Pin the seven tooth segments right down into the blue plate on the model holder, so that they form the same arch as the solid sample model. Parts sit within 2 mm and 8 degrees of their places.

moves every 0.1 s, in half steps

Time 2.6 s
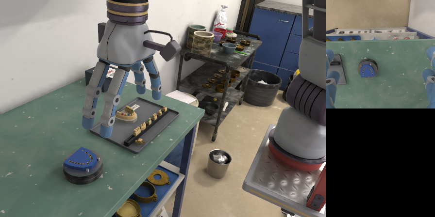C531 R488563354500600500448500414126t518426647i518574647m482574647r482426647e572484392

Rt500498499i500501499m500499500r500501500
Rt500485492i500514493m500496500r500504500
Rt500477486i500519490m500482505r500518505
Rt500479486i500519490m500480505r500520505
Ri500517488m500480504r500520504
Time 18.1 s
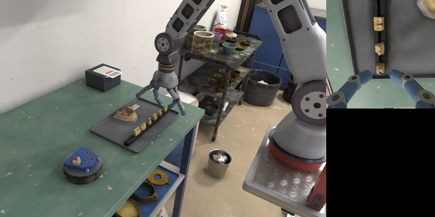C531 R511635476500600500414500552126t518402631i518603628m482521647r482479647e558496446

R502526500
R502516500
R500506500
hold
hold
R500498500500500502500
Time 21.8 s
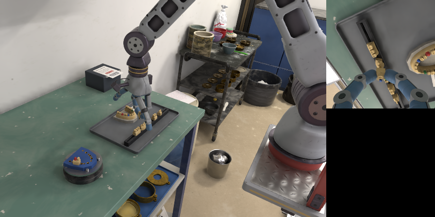C531 R486625441500600501441499581126t518402631i518603628m482512647r482487647e551495425

R429500401498530502500
R429500401498530500500
R429500399500532500500
R429502399500532502500
R431500399500532502500
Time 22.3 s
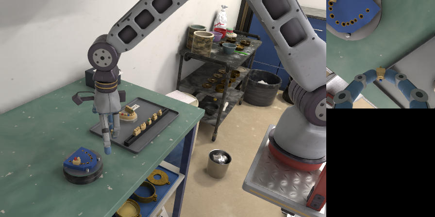C531 R466625413500600501467499595126t518402631i518603628m482512647r482487647e540503412

R433500403498530500500
R442500416498526500500
R452502433500522502500
R468500455500514502500
R482500474498508500500
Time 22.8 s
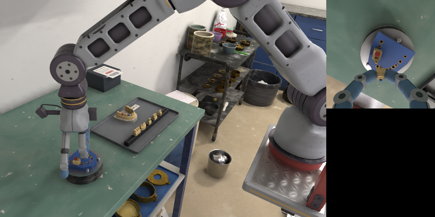C531 R452625393500600501489499599126t518402631i518603628m482512647r482487647e532513401

R491500487
hold
R500500500500500502500
hold
hold
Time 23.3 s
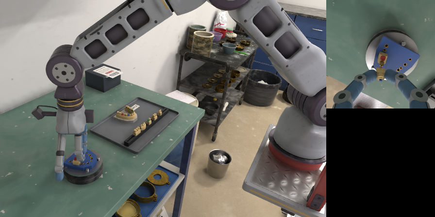C531 R451625391499600500491500600126t518402631i518603628m482512647r482487647e531513401

hold
R500504502
R500508502
R500510500
R500510500502500498500
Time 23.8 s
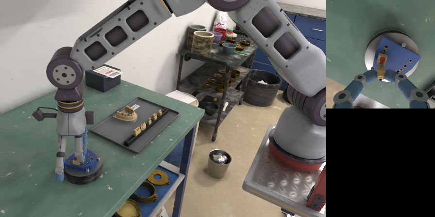C531 R451627391499600500491500600126t518402631i518603628m482512647r482487647e531514401

R500510502
R500510502
R500508500
R498508500
R498508500
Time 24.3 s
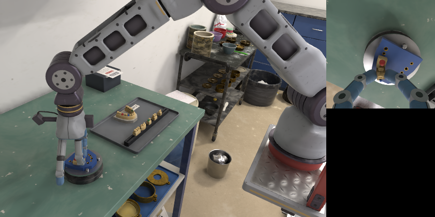C531 R451629391500600501491499600126t518402631i518603628m482512647r482487647e530515400

R500510500
R500510500
R500508500
hold
R500502500
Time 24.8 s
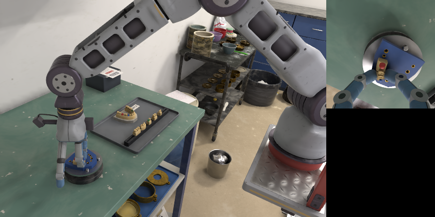C531 R451631391500600501491499600126t518402631i518603628m482512647r482487647e529516400

hold
hold
Rt500501502m500510500r500492500
Rt500500501m500509499r500490499
Rm500508498
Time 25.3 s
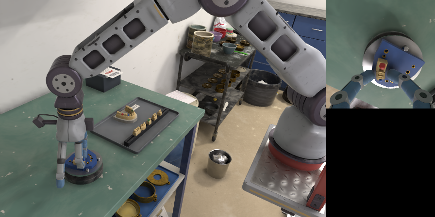C531 R451631391500600501491499600126t518402632i518603628m482519647r482481647e529516400

Rt500499499m500508500r500492500
Rt500498499m500503500r500498500
Rm500501501r500501500
Rt500499499
Rt500499499m500498500
Rm500499500r500501500
Rt500501500
Rt500501500
hold
Rt500501501
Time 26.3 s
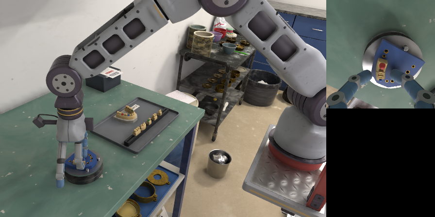C531 R451631391500600501491499600126t518401630i518603628m482522647r482479647e529516400

R500494500t500501501
R500486500
R500478500
R502476502
R507478511496496504500
